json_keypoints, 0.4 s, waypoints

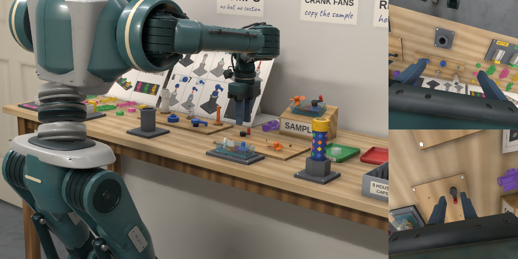R 553 -122 64, 0 0 -100, 100 -2 0, 31. L 410 198 305, 0 0 -100, 0 100 0, 110. Base. Camera -1061 -1267 562, 74 62 -26, 64 -77 1
{"right": {"points": [553.1, -122.1, 183.9, 527.2, -121.8, 64.0, 578.3, -122.8, 63.8]}, "left": {"points": [409.9, 198.1, 425.2, 409.8, 263.1, 305.2, 410.0, 133.1, 305.2]}, "base": [0.0, 0.0, 0.000]}

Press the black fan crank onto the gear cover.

{"right": {"points": [553.2, -121.5, 148.1, 527.3, -121.8, 28.1, 578.4, -121.7, 28.0]}, "left": {"points": [410.1, 198.1, 425.0, 410.0, 263.1, 305.0, 410.2, 133.1, 305.1]}}
